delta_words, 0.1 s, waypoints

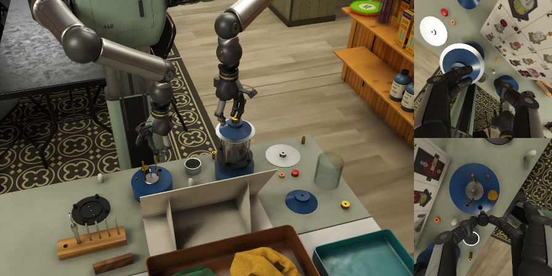R -199 988 1156, -14 99 -9, -74 -5 67, 17, tips 0 -18 144, 23 79 145, 0 16 146, -23 79 145. L 52 824 1125, -1 100 -1, -59 -1 -81, 40, tips 0 30 145, 23 -27 147, 0 -28 146, -23 -101 131. Base. Camera 1146, -1 63 78, 100 2 0

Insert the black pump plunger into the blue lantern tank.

R down 22 tipaway 0 close 15t500508497i500501500m500485494r500501500 L right 0 tipaway 0 close 1t500500500i500499500m500500500r500497497 B500500500
